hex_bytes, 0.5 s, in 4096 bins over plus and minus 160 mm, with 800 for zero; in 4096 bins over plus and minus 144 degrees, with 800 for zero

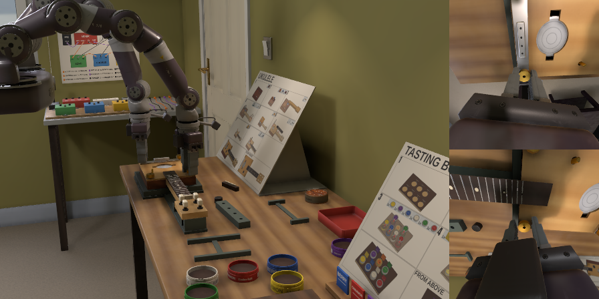R -120 479 1690, -1 100 1, -51 -1 86, 32. L -284 473 1827, 0 100 0, 2 0 -100, 22. Base. Camera 549, -1 24 97, 100 3 0

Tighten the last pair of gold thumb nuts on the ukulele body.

7F98087FB8048017EDAAF8037F88037FF8007F49A9800800800
